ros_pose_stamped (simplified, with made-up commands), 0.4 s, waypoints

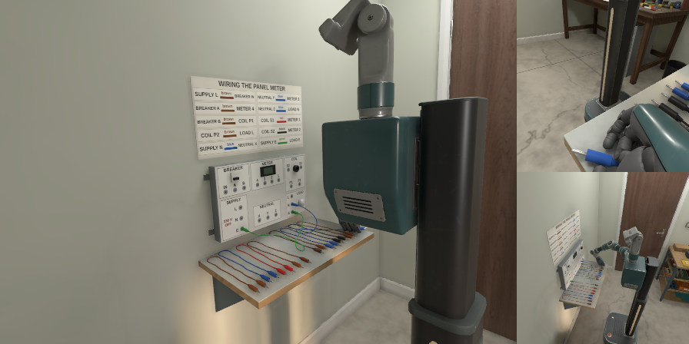R 362 -494 -3, -42 -28 -86, -56 83 0, 11, tips 18 29 106, 18 66 108, 6 43 74, -10 40 66, -21 39 59. Base. Camera -235 580 474, 76 -63 -15, -64 -76 -6
pose: {position: {x: 0.3618, y: -0.4942, z: -0.0033}, orientation: {x: 0.282, y: -0.923, z: 0.077, w: 0.249}}
gripper: {position: 0.0109}
thumb: {thumb_x: 0.0176, thumb_y: 0.0285, thumb_z: 0.1063}
index: {index_x: 0.0175, index_y: 0.0655, index_z: 0.1077}
middle: {middle_x: 0.0064, middle_y: 0.0435, middle_z: 0.0739}
ring: {ring_x: -0.0098, ring_y: 0.0403, ring_z: 0.0659}
little: {little_x: -0.0209, little_y: 0.0393, little_z: 0.0592}
base: {forward: 0.0000, left: 0.0000, turn_left: 0.000}

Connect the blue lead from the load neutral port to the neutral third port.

pose: {position: {x: 0.3610, y: -0.4938, z: -0.0072}, orientation: {x: 0.283, y: -0.923, z: 0.077, w: 0.249}}
gripper: {position: 0.0026}
thumb: {thumb_x: 0.0170, thumb_y: 0.0336, thumb_z: 0.1063}
index: {index_x: 0.0178, index_y: 0.0583, index_z: 0.1074}
middle: {middle_x: 0.0066, middle_y: 0.0435, middle_z: 0.0732}
ring: {ring_x: -0.0099, ring_y: 0.0403, ring_z: 0.0653}
little: {little_x: -0.0211, little_y: 0.0391, little_z: 0.0590}
